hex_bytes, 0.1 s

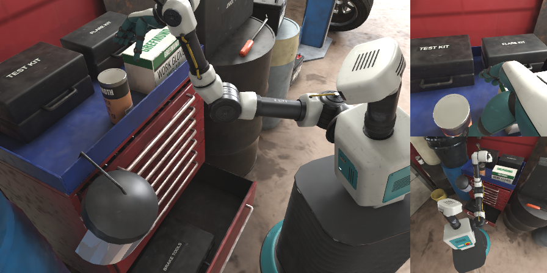R -226 441 808, -51 80 -32, -59 -5 81, 96, tips 15 -12 123, 21 106 124, 4 106 125, -13 107 122, -28 104 102. Camera 1610, -1 70 71, 100 1 0

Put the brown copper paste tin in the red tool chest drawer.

8077E68088087FC849000800800800800800800800800800800800800800800800
